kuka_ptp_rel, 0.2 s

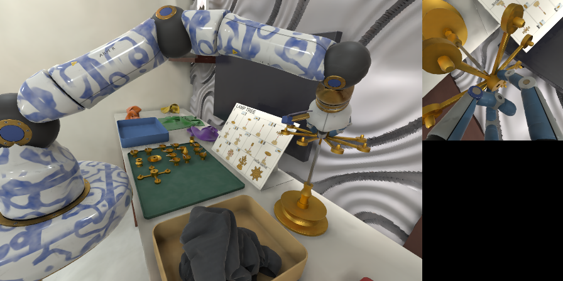R joints -2 56 -60 72 96 77 -95, 716 -183 1084, 64 35 -68, 61 31 73, 32, tips 0 28 103, 20 6 148, -22 8 148. Torso joints 574. Base. Camera 203 -461 1255, 46 80 -39, 88 -48 4

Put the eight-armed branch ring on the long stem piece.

PTP_REL {A1 0.30, A2 0.83, A3 1.00, A4 0.75, A5 0.84, A6 -0.74, A7 -1.62}
GRIP(17.6)
